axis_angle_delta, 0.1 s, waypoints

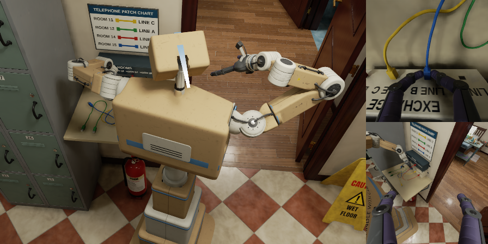R 248 -125 587, 48 64 -60, 84 -53 12, 126, tips 0 -74 146, 0 74 147. L 441 506 70, 37 4 -93, -25 97 -5, 13, tips 0 15 145, 0 -14 146. Base. Camera -798 -248 1383, 64 18 -74, 32 -95 4

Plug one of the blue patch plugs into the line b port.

right position: 0.1 0.0 0.0
left position: 0.0 0.0 -0.1; rotation: 0.12 0.96 -0.24 0.1; gripper: 3.2; thumb: 0.0 1.2 0.0; index: 0.0 -1.3 0.0
base: 0.0 0.0 0.0
